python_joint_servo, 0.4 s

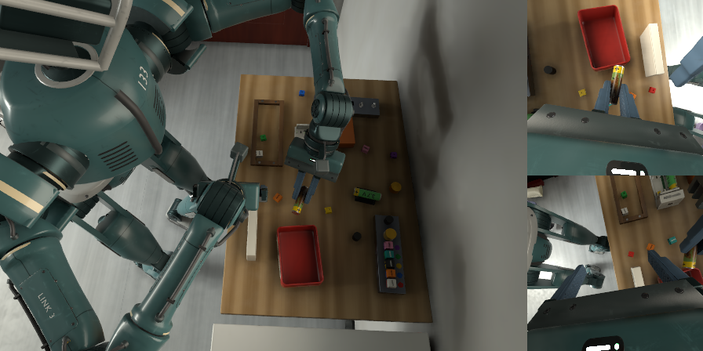R joints 81 30 -73 118 103 -77 152, 321 17 119, -21 47 -86, 91 42 1, 110. L joints 100 46 -102 107 110 -57 150, 451 86 86, 4 -50 -87, -100 -9 1, 17. Torso joints 307. Base. Camera 513 -245 841, -19 40 -90, 89 46 2
right.servo_j([1.415, 0.531, -1.282, 2.058, 1.794, -1.337, 2.646])
right.gripper.move(0.110)
left.servo_j([1.742, 0.802, -1.776, 1.868, 1.920, -0.992, 2.622])
left.gripper.move(0.017)
torso.move(0.307)
base.move(0.000, 0.000, 0.000)

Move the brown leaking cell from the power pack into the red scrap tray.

right.servo_j([1.420, 0.580, -1.270, 2.115, 1.809, -1.356, 2.661])
left.servo_j([1.655, 0.455, -1.720, 1.514, 1.997, -1.041, 2.434])
left.gripper.move(0.000)
